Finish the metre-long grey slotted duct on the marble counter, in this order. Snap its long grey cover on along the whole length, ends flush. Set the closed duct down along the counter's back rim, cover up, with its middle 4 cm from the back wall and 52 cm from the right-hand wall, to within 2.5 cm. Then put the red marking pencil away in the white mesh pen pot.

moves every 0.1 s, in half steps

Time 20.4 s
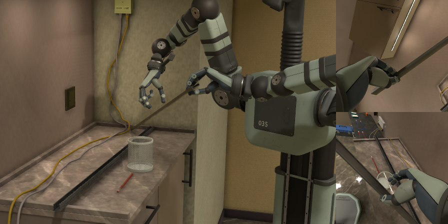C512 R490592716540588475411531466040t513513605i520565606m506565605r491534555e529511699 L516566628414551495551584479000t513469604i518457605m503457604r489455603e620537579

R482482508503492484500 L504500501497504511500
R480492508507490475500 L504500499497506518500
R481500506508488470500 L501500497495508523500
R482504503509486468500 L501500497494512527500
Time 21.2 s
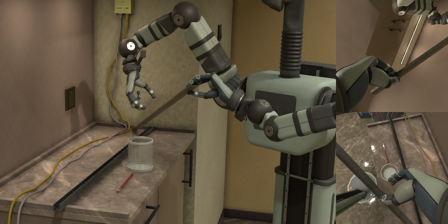C512 R483593719577564495441568457040t513513605i520565606m506565605r491534555e514517709 L516566628402519505516593467000t513469604i517457605m503457604r489455603e612565568

R491518505508488466500 L503500497491512532500
R491518505508488466500 L503502497493512531500
R493518504509488468500 L504502499493512531500
R493518504509486468500 L504502499493512531500
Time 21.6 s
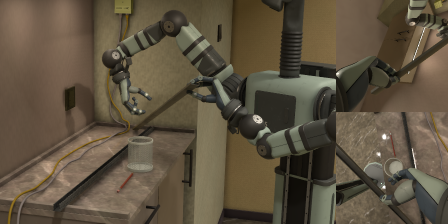C512 R480597720590543506464583458040t513513605i520565606m506565605r491534555e505525719 L516566628401496514491591461000t513469604i517457605m503457604r489455603e608574568

R495518504508486466500 L503502497492512530500
R495518506508488466500 L503502497492512530500
R497518505509488468500 L504500499493512531500
R499516504507488469500 L504500499493514531500e476544512
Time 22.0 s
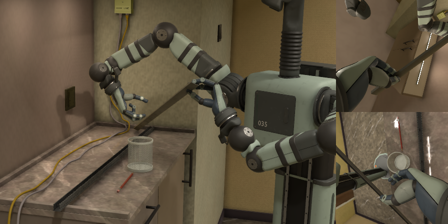C512 R479600722597519517489591461040t513513605i520565606m506565605r491534555e498535730 L516565628406476523468584457000t513469604i517457605m503457604r489455603e604581569

R501512504506490473500 L501502497492514530500e479552513
R503508503505494482500e483526499 L501502497492512530500e476554516
R505504503503496491500e491510490 L501500497493512531500e473556521
L503500497495512531500e472556525
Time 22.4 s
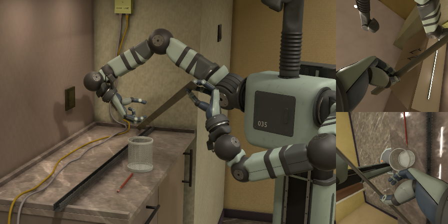C512 R479601722597506522502593464040t513513605i520565606m506565605r491534555e495541731 L516565627416457534446572457000t513468604i517457605m503457604r489455603e599592572

L501502497494512529500e470556530
L499500498492512530500e465552536
L499500498492512530500e460558546
L499500498493512531500
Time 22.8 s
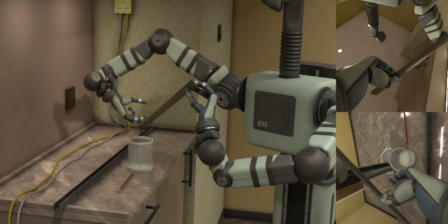C512 R479601723597506522502593463040t513513605i520565606m506565605r491534555e494541731 L516565627430443543428556459000t513468604i517457605m503457604r489455603e592603580

L501500497493512531500e453556565
L500500500491512530500
L499500498492512530500e448552589
L500500500492512530500t500490496i500506498r501505497
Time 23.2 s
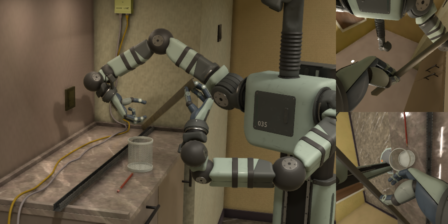C512 R479601723597506522502593464040t513513605i520565606m506565605r491534555e494541731 L515565627449432552414536464000t513468604i517457605m503457604r489455603e582614595

L501502497492512530500
L499500498492512530500e458494566
L501498497492512530500t500490497r500503498
R504498499 L503498497493510525500e474472523
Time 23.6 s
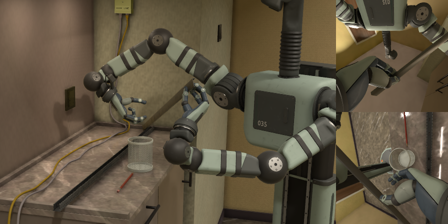C512 R479601723597506522502593463040t513513605i520565606m506565605r491534555e494541731 L515565627469426560406516470000t513469604i517457606m503457604r489455602e573614609

L504498499496508520500
L504496499498504513500
L504496501498502507500e494486500
hold
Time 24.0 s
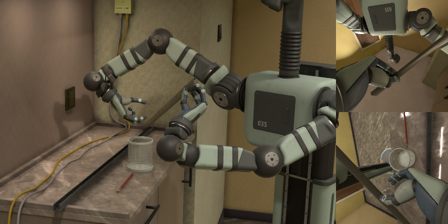C512 R479601723597506522502593463040t513513605i520565606m506565605r491534555e495541731 L515565627477425562404507473000t513468604i517457606m503457604r489455602e570611611

hold
hold
hold
R511500503499500498500t500503500i500499500
R522500504t500509499i500496500m500497500e503492491
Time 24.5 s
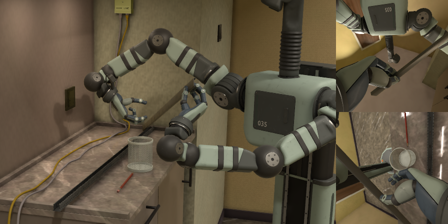C512 R480602723597506522503593463038t513514605i520565606m506565605r491534555e495541731 L515565627477425562404507473000t513468604i517457606m503457604r489455602e571611610

R537500505501502496500t500503500i500498500m500499500e508480479
R549500508t500505499i500497499m500497499
R551500509501502496500t500498500i500500499m500499500
R549500508501502496500i500501500
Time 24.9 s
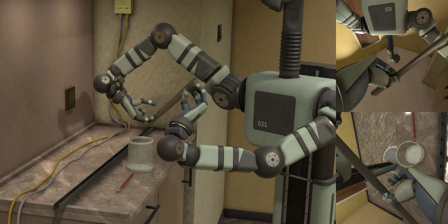C512 R488602724598503521505593464031t513519604i520562605m505563605r491534555e497536725 L515565627477425562404507473000t513468604i517457606m503457604r489455602e571611610

R540502508
R531502507
R522500504
R515498502i500499500
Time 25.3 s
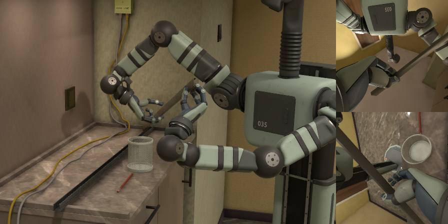C512 R494602725598501520506593464034t513516604i520563605m506563605r491534555e497533719 L515565627477425562404507473000t513468604i517457606m503457604r489455602e571611610

hold
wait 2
Rt500503500i500497500m500497500
Rt500505500i500495500m500495500 L504498501501502502500
Rt500501500i500499500m500499500
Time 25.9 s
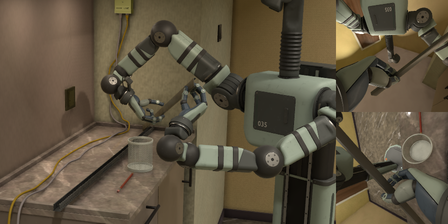C512 R495602725598501520506593464029t513519604i520560605m505560605r491534555e497533719 L515565627477425562404507473000t513468604i517457606m503457604r489455602e570611611

Rt500510498i499495499m500495499r500500499
Rt500501500i500499500m500499500r500500501
Rt500504499i500498499m500498499r500500501
Rt501511497i500494499m500494498r500500498
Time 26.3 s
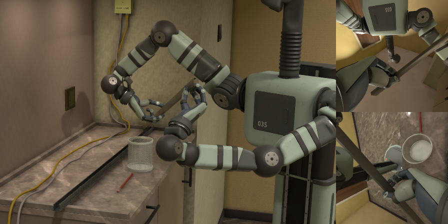C512 R495602725598501520506593464022t513523604i520558605m506558605r491534556e497533719 L515565627478425562404507474000t513468604i517457606m503457604r489455602e570610611

Rt501514496i499493498m499493497
Ri499492499m499493498
Rt501510497r500500498
Rt501509498i499494499m500495499r500500498
Rt500506499i500496499m500497499r500500498
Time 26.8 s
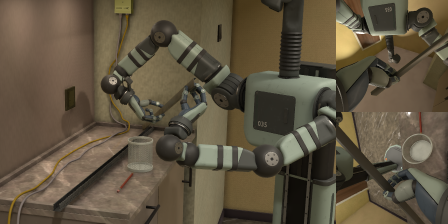C512 R495602725598501520506593464018t513525604i520556605m505556604r491534552e497533719 L515565627478425562404507474000t513468604i517457606m503457604r489455602e570610611

Rt500503499i500498499m500498499r500500498
Rt501507498i500496499m500497499r500500498 Lr501503499
Rt501512497i499494499m500495499r500501498
Rt501516495i499492498m500493498r500501498
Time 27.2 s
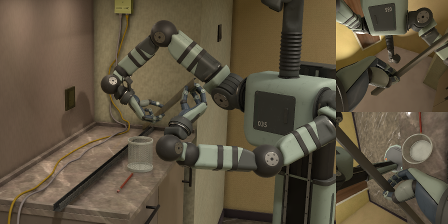C512 R495602725598501520506593464018t513525604i520556605m505556605r491534549e497533719 L515565627478425562404507473000t513468604i517457606m503457604r490455602e570610611

Ri499491497m500492497
Ri499490497m500491497r500501498
Rt501513496i499492498m500492498
Rt501512496m500493498r500501499
Rt501510497i499494498m499494498 Lt500495498i500503499r500501499
Rt501509498i499494499m499495499 Lt500501500i500501500r500499500
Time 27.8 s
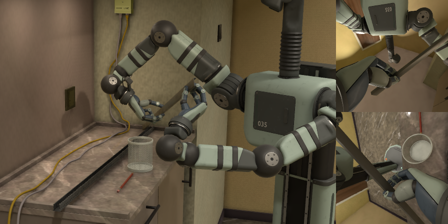C512 R495602725598502520506593464018t513525604i520555605m505556605r491536547e497533719 L515565627478425562404507474000t513469604i518456606m503457604r490455602e570610611

Rt501508498i500495499m500496499 Li500499500m500499500
Rt501507498 Lr500499500
Rt501506499i500496499m500497499 Lt500500499i500499499m500498500r500498500
Rt500505499i499497499 Lt500500499i500497500m500498500
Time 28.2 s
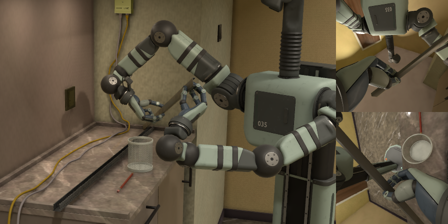C512 R495602725598501520506593464019t513524604i520555605m506556605r491536547e497533719 L515565627478425562404507474003t513472605i517456606m503456604r490454602e570610611

Rt500504499i499498499m500498499r500500501 Lt500503500i500494499m500495501r500495500
Rt500503499r500499502 Lt500508500i500488498m500491501r500491500
Rr500499503 Lt500511500i500483499m500488501r500491500
Rt500507498i500496499m500497499 Lt500511500i500484500m500487501r500490500
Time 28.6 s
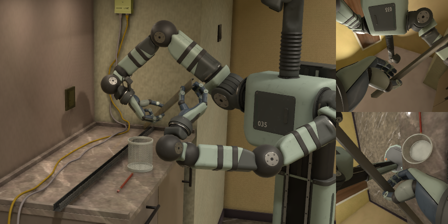C512 R495602725598501520506593464020t513523604i519556605m506556605r491535549e497533719 L515565627478425562404507474020t513479604i517446605m503447605r490445602e570610611

Rt501512497i500495499m499495498r500501500 Lm500490501r500491500
Rt501514497i499493499m499494498r500501498 Lt500503500
hold
Rt501512497i499493498
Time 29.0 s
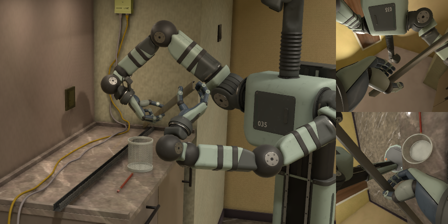C512 R495602725598501520506593464018t513525604i519556606m505556605r491536548e497533719 L515565627478425562404507474036t512485604i517436605m503437606r490436602e570610611

Rt500508497i500494498m500495498r500500499
Rt500506499i500496499m500496499
Rt500504499i500497499m500498499 L506504498499498498500
Rt500504499r500500501 L507510496501496496500
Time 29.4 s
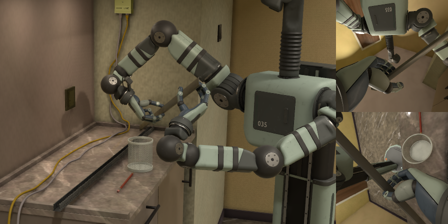C512 R495602725598501520506593464019t513524604i520555605m505556605r491536547e497533719 L515566627476425562404508473036t512485604i517436605m503437606r490436602e571611610

Rt500503499i500498500m500499500r500499502 L510518493501496489500e523524480
Rr500499503 L513528490503492482500
R502498499t501505499m500498500 L515536487505490475500
R497496499501502502500i499497499m500497499r500500501 L515534489506488471500
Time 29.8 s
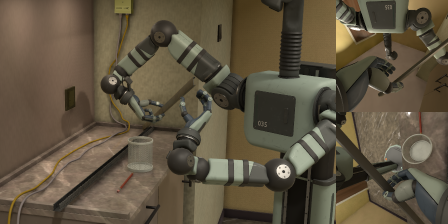C512 R494602725598502520506593464020t513524604i520556606m505556606r491535550e497533719 L517572624462428558408523468036t512485604i517436605m503437606r490436602e578618605

R491494497499504504500t500503499 L515530493507488469500
R484492497500506506500i499498499m500498499 L511530496506492467500
R477490493499510511500t500502500r500500501 L508528500506496467500
R470488491500512515500t501506499i500497499m500498499 L504526505506502465500
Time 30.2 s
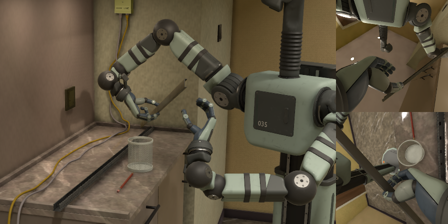C512 R489601724599508514498593464020t513523604i519556605m505556605r491535551e499533724 L517579623442438552419546464036t512485604i517436605m503437606r490436602e590624595

R463486489501514516500t501510498i500495499m500496499r500500499 L499524511504506465500
R460486487502516518500r500500498 L496524514504510465500
R461490489502516520500m500495499 L497524516504512465500
R463494490503516522500t501507498m500496499r500501498 L497524516504512465500
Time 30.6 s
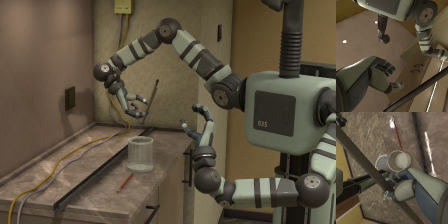C512 R481599721598521503481592466019t513524604i520556605m505556605r491535549e501532729 L516585626431453555431567472036t512485604i517436605m503437606r490436602e597623589

R467496489505516522500t500505499i499496499m500497499 L496526514504510465500
R472498490505516524500t500503499i500497499 L496526514504510465500
R474502491505514524500t500502499i500498499m500498499r500499502 L496524514503510463500
R475506495505514522500t500502500i500498500r500499503 L496522514503510463500
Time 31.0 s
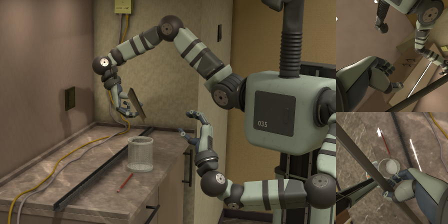C512 R474600719594535495465589472020t513523604i520555605m506556605r491536548e503529727 L514591629426468559447582478036t512485604i517436605m503437606r490436602e602622585

R475506495505514522500t500504499 L494524514506512465500
R477506495505514524500t501508498i499496499m500497499 L495524516506512465500
R477506493507514523500t501507498i499497499r500500499 L494524514504510465500
R477504493507514523500t501505499m500498499 L494524514504510465500
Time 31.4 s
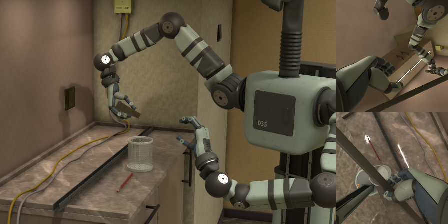C512 R468602717586550487449583480019t513524604i520555605m506556605r491535550e504527722 L512597632425486564469594484036t512485604i517436605m503437606r490436602e605620582

R479504492505514524500t501504499 L494524514504512465500
R477506495505514524500t501505499m499497499 L494524514504512465500
R478508496507514523500t500507498i500496499 L494524514504510465500
R480510496507512523500t500508498m500496499r500501499 L492524515503510463500
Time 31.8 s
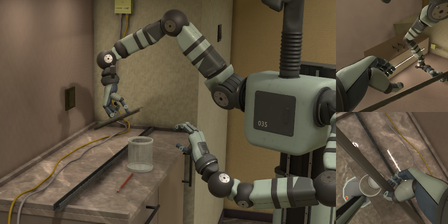C512 R462605716573565481432573491019t513524604i520556605m505556605r492535549e506524716 L510604636429505570496599489036t512485604i517436605m503437606r490436602e607618579

R484514497507512523500e501496458 L492524515503510463500
R484518497507512523500r500501498 L492524513504512465500
R487524498510510524500t500507499 L492524513504512465500
R490530501510508524500 L492522515504510467500
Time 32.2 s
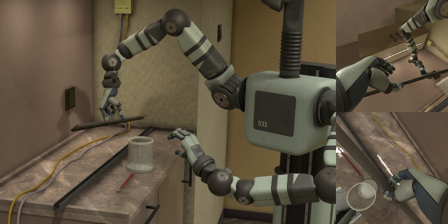C512 R457610715559578480421561500019t513524604i520555605m506556605r491536547e506523707 L508610639439520576522597492036t512485604i517436605m503437606r490436602e606615578

R492532502512508524500t500506499m499497499 L495518512504508474500
R494534502512508524500t500505498i500497499r500500501 L499512509502506480500
R495536504512506524500t500503499i500498500m500498500r500499502 L499508504501504489500
R495538504512506524500t501502500m500499500r500499503
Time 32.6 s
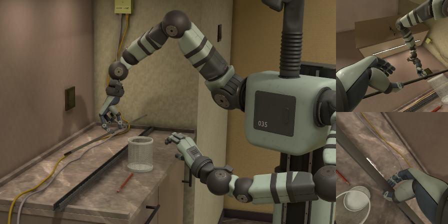C512 R455618716544588484412546509020t513523604i520556605m505556606r491536549e507524698 L507613640444526579533594492036t512485604i517436605m503437606r490436602e605614577

R495538504512508524500t501505499m500498499
R495538504512508524500t501504499
R495534504512506524500t500503499
R495530504510506520500t500502500m500499500r500499501
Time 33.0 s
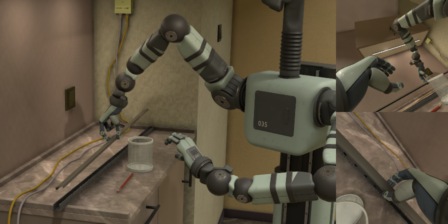C512 R453627716528595489406530517020t513523604i520556606m505556605r491535550e506527691 L507613641444526579533594492036t512485604i517436605m503437606r490436602e605614577

R496526501509506516500r500499502
R498522501507504515500t500503499
R500516500505502511500t500503499
R501510502504502507500t500502499i500499499
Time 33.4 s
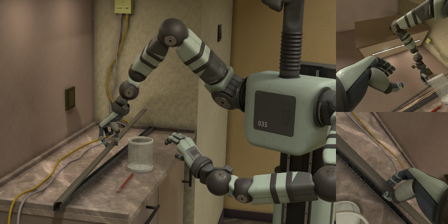C512 R452631717519598494404520521020t513523604i520555606m505556605r492534552e504530686 L507613641444526579533594492036t512485604i517436605m503437606r490436602e605614577

R501504502
R503500501501500502500t501503500
Rt501507499i499497500m500497499
Rt501512497i499495499m500495498r500501498
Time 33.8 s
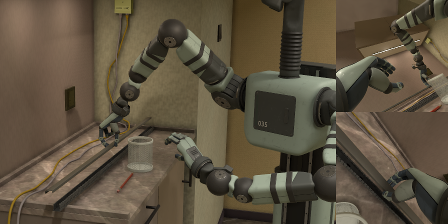C512 R451632717518598494404519522020t513523604i520556605m505556605r492534552e504530686 L507613641444526579533594492036t512485604i517436605m503437606r490436602e605614577

Rt501511497r500500498
R502498499t500506499i500496499m500497499r500500498
R502500499499500496500t500504499i500497499r500501498
R503502501497500490500t500503499m500498499r500501499
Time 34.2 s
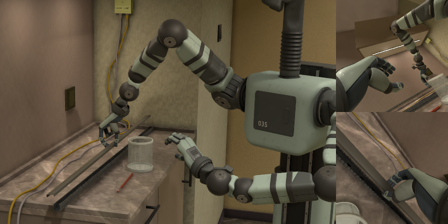C512 R451632717520598494405521522019t513524604i520555605m506556605r491535549e504531686 L507613641444526579533594492036t512485604i517436605m503437606r490436602e605614578

R501504502496500487500t500502500i499498500m500499500
R499506503495500483500i499499500r500499502
R499508503495500478500t500505499
R499510504495500476500t500503499
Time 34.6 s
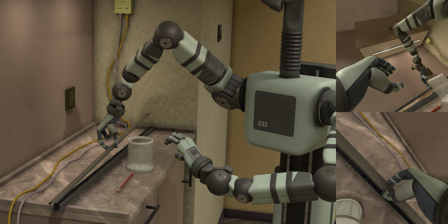C512 R451634717534594490409535520020t513523605i519556606m506556606r492534551e501532690 L507613641444526579533594492036t512485604i517436605m503437606r490436602e605614578

R499510503494500475500t500502499r500500501
R499510503494500475500r500500501
R499508503493500477500t500501500r500500502
R499508503493500477500t500503499
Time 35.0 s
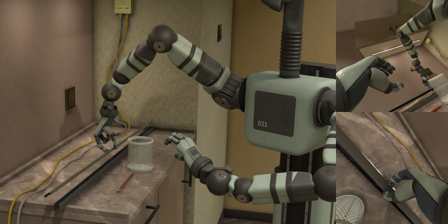C512 R451636718548587487415550519020t513523604i519556605m506556606r491534552e496536696 L507613641444526579533594492036t512485604i517436605m503437606r490436602e605614577

R499508503495500478500t500505499i500498499m500498499r501500500
R501506504497500484500r500500499
R501504502497500490500t501506499i500497500m500497499r500500498
R502500499498500494500t501508498i500496499m500496498r500500498
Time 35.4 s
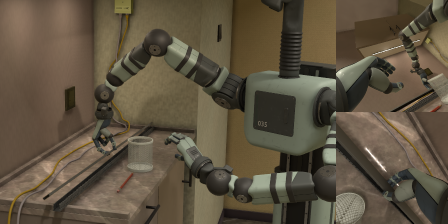C512 R451638718559579484422561517019t513524604i520556605m506556605r492534552e492539701 L507613641444526579533594492036t512485604i517436605m503437606r490436602e605614577

Rt501509498i500495499r500500498
Rt500506499i500496499m499496499r500500498
Rm499497500r500501498
Rt500505499
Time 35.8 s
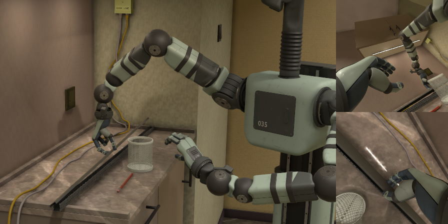C512 R451638718560579484423562517019t513524604i520555605m505555605r492535549e492540701 L507613641444526579533594492036t512485604i517436605m503437606r490436602e605614577

R503500501t500504499i499498499m500498499
R503502501t500503499r500500501
R504504501t500502500i500499500r500499502
R504504501m500499499r500499503
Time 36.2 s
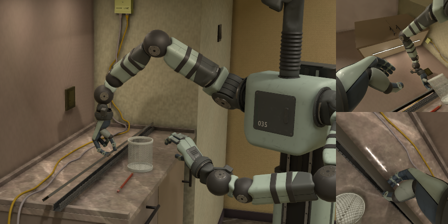C512 R451639718560579484423562517020t513523605i520556605m505555605r492535550e492540701 L507613641444526579533594492036t512485604i517436605m503437606r490436602e605614577

R505506503t501507498i500497499m500498499
R503508503t501505499m500498500r499500500
R503510503t500504499i500498500r500500499
R503508501t500505499i500497500
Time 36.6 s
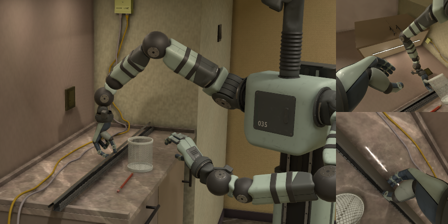C512 R451641719560579484423562517020t513524604i520556605m505556605r491534551e491541702 L507613641444526579533594492036t512485604i517436605m503437606r490436602e605614577

R504506501t500506499m500497499
R508506500t500504499
R511504501t500503499m500498499
R511502501t500502499i499498499r500500501
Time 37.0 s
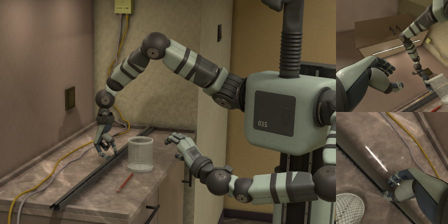C512 R452642719560579484423562517020t513523604i520555606m505556605r492534550e491542701 L507613641444526579533594492036t512485604i517436605m503437606r490436602e605614577

R510500499r500500502
R512498498t500502500
R512496498501500504500t501505499i500498500
R510494499500500508500t501510498i500496500m500496499r500500499
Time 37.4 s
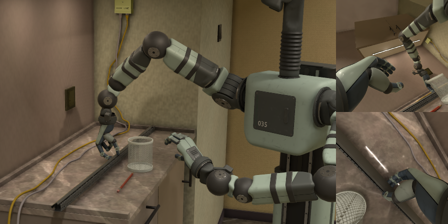C512 R454642719558580484422560517020t513523604i520555605m505555605r492534552e491541700 L507613641444526579533594492036t512485604i517436605m503437606r490436602e605614577

R510494499502500512500r500500498
R510494499503500518500t501507499m500497499
R508494500507500521500t500504499i499497499r500501498
R508496498507500521500t500503499m500498499r500501499
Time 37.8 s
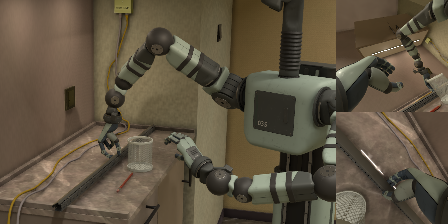C512 R455642718549586486416551518019t513524605i520555606m506556605r492535550e494538696 L507613641444526579533594492036t512485604i517436605m503437606r490436602e605614577

R510496497505502522500t500503499i500498499r500500501
R510496499505502522500t500502500e513494473
R509496501503500518500m500499500r500499502e509498476
R506498500504500511500i500499500r500499502e505500484
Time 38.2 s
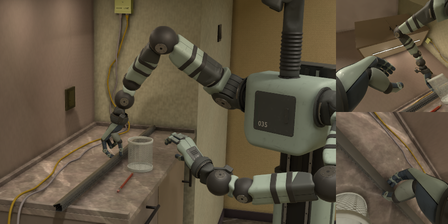C512 R456642718535593489409536521020t513522605i520555605m506555605r492534551e497536691 L507613641444526579533594492036t512485604i517436605m503437606r490436602e605614577

R504498499502500508500
Rr500500502
hold
Rt500502500
hold
R503498501
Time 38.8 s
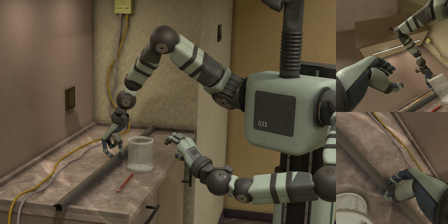C512 R456642718533594490408534521020t513522605i520555606m506556605r492534554e497536690 L507613641444526579533594492036t512485604i517436605m503437606r490436602e605614577

R503498503t500502499
R504498505r500500501
R504498507
hold
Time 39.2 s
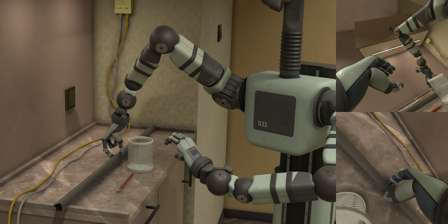C512 R456642719533594490408534521020t513522605i520555606m506556605r492534555e497536691 L507613641444526579533594492036t512485604i517436605m503437606r490436602e605614577

R504498505
hold
hold
hold
R506498500499500498500t500501500i500499500m500499500
